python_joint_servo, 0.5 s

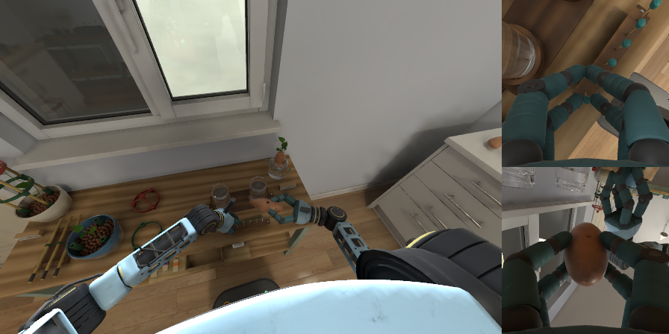R joints -23 16 9 91 116 -72 147, 370 -176 181, 47 88 0, -86 46 -21, 25, tips 19 -20 130, 19 21 131, -19 22 131, -19 -20 130. L joints 25 25 -67 99 29 -61 96, 394 -17 92, 24 -37 -90, -85 -53 -1, 0, tips 18 6 130, 19 -7 130, -19 -9 131, -19 13 131. Torso joints 832. Base. Camera 126 -21 766, 60 -17 -78, -27 -96 0
right.servo_j([-0.407, 0.277, 0.166, 1.589, 2.021, -1.263, 2.569])
right.gripper.move(0.025)
right.move_thumb(0.019, -0.020, 0.130)
right.move_index(0.019, 0.021, 0.131)
right.move_middle(-0.019, 0.022, 0.131)
right.move_ring(-0.019, -0.020, 0.130)
left.servo_j([0.436, 0.437, -1.168, 1.735, 0.515, -1.065, 1.681])
left.gripper.move(0.000)
left.move_thumb(0.018, 0.006, 0.130)
left.move_index(0.019, -0.007, 0.130)
left.move_middle(-0.019, -0.009, 0.131)
left.move_ring(-0.019, 0.013, 0.131)
torso.move(0.832)
base.move(0.000, 0.000, 0.000)

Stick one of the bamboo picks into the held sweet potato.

right.servo_j([-0.405, 0.273, 0.160, 1.592, 2.014, -1.260, 2.558])
right.gripper.move(0.010)
right.move_thumb(0.018, -0.003, 0.124)
right.move_index(0.020, -0.007, 0.118)
right.move_middle(-0.018, -0.007, 0.117)
right.move_ring(-0.018, 0.007, 0.117)
left.servo_j([0.538, 0.461, -1.109, 2.004, 0.611, -1.350, 1.779])
left.move_thumb(0.018, 0.004, 0.129)
left.move_index(0.019, -0.003, 0.129)
left.move_middle(-0.019, -0.003, 0.129)
left.move_ring(-0.019, 0.007, 0.129)
